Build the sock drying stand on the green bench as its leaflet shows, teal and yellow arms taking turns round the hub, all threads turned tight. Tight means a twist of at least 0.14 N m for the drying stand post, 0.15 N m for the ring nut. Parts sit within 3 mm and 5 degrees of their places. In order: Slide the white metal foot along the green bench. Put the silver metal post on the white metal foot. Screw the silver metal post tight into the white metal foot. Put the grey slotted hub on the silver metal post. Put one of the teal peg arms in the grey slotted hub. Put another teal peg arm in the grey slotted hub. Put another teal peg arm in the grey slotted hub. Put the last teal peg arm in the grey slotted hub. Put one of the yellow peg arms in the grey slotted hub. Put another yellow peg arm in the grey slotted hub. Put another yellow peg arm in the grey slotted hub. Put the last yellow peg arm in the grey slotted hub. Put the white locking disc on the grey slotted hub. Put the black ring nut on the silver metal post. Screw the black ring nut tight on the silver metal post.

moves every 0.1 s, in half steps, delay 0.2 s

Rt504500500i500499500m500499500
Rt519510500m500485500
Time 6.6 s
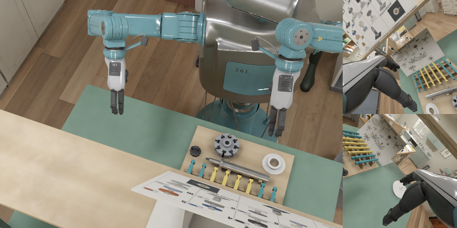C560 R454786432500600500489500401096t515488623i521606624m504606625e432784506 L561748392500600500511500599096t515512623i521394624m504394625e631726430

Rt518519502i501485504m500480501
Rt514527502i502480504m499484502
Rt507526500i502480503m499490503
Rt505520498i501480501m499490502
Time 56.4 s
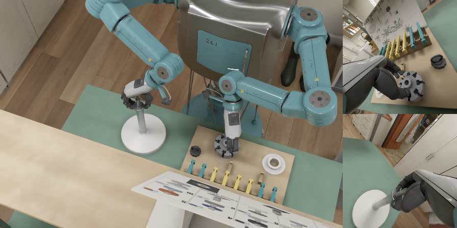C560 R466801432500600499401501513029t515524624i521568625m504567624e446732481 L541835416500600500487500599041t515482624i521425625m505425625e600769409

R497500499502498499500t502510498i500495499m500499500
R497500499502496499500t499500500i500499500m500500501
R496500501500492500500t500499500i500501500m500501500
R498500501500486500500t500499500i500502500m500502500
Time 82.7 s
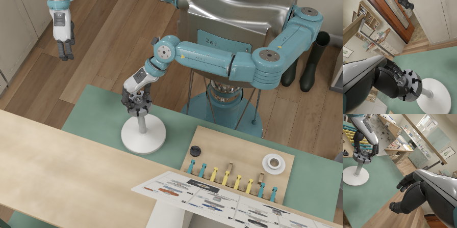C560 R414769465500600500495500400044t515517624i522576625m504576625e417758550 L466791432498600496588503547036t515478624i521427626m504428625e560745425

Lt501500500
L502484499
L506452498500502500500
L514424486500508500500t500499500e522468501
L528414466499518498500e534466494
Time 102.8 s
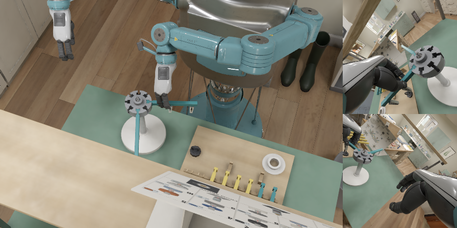C560 R414769465500600500495500400044t515517624i522576625m504576625e417758550 L487795432506599490509509599007t515463625i522440627m503441628e553739433

L495500476500536500500t500500499i500497500m500497500e537514467
L494500477500536500500t500501500i500497500m500497500e534526466
L493500475500536500500t500505500i500495500m500495499
L490500474500536500500t500506500i499496499m501495498
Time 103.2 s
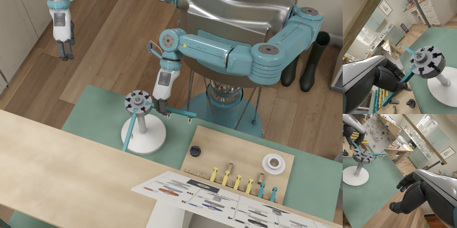C560 R414769465500600500495500400044t515517624i522576625m504576625e417758550 L487795427504599489532509594011t515465625i522439627m503440628e560742426

L489500476500536500500t500504499i499499499m501498498
L488500479501536502500m501500498
L487500477501536502500i500502499
L485500478500536500500m500501499
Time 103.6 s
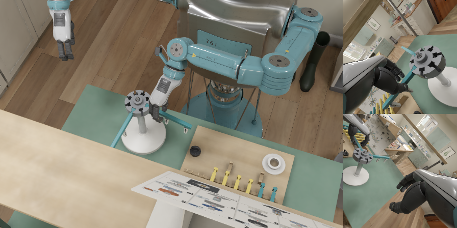C560 R414769465500600500495500400044t515517624i522576625m504576625e417758550 L485795421501599488556509582020t515470625i521435626m503435627e567746421

L482500479500536500500m500501500
L480500482500536500500
L480500482500536500500
L481500484501536502500e510514492
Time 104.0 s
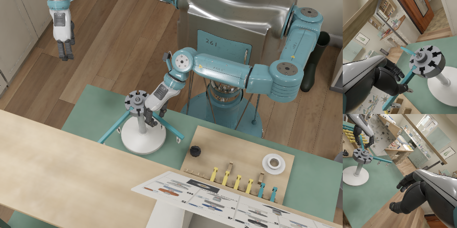C560 R414769465500600500495500400044t515517624i522576625m504576625e417758550 L481795416497599489578509562019t515470624i521437625m504436625e572750417

L480500486503536501500e507510495
L478502487502536499500e499512498
L476500487500536500500t500499500e489518500
L475500490500536500500
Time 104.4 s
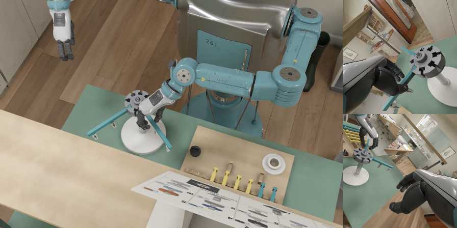C560 R414769465500600500495500400044t515517624i522576625m504576625e417758550 L477795413495599490590509542019t515471624i521437625m504437625e574752416

L476500492500536500500
L476500492498536501500
L475500494499536503500
L473500497500534500500
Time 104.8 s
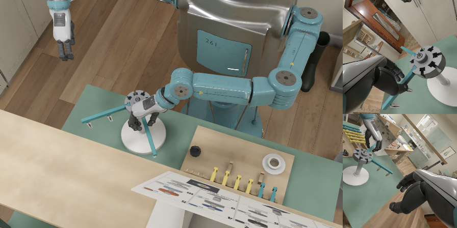C560 R414769465500600500495500400044t515517624i522576625m504576625e417758550 L472795411493599492598508517018t515470624i521437625m504437625e571756416

L478502498500532500500e469508516
L481502501500526500500e474498516
L489500500498516501500e484496510
hold
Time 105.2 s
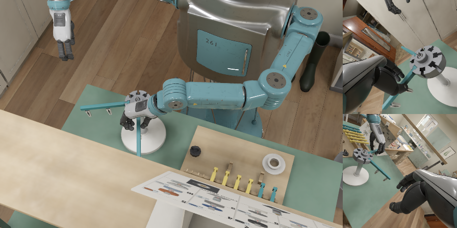C560 R414769465500600500495500400044t515517624i522576625m504576625e417758550 L466796410491599495599509491018t515470624i521437625m504437625e564760419

L500500500500500500500
hold
L502496499t500501500
L508472499
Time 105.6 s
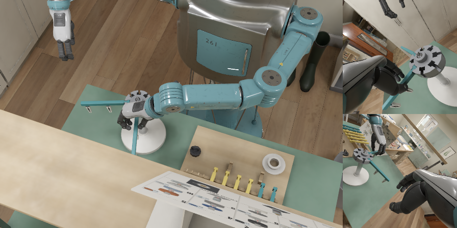C560 R414769465500600500495500400044t515517624i522576625m504576625e417758550 L465796411490599495598509484018t515470624i521437625m504437625e562759420

L519454495e518468496
L548474480499502498500e542482480
L575508466499506498500e569504466
L588528457501506497500
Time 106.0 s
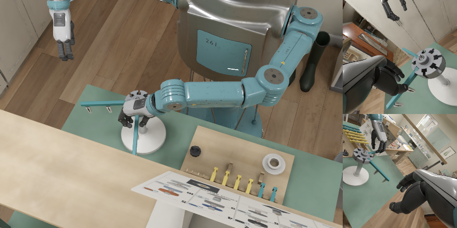C560 R414769465500600500495500400044t515517624i522576625m504576625e417758550 L467790410490599495598509485019t515471625i521437625m504437625e564756420

L592530453501506497500
L590532456501506497500
L590532456500506496500
L590532456500506496500e570518487
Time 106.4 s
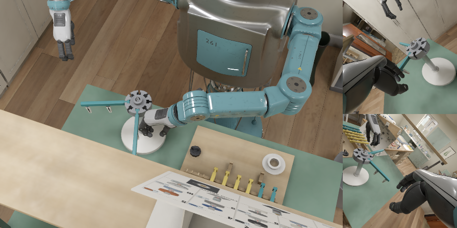C560 R414769465500600500495500400044t515517624i522576625m504576625e417758550 L484794402491599495598508481019t515471625i521437625m504437625e580759412

L590530456501506497500e569516491
L590530456501506497500e569520496
L590532456500506496500e564522500
L590534456499506496500e558522502
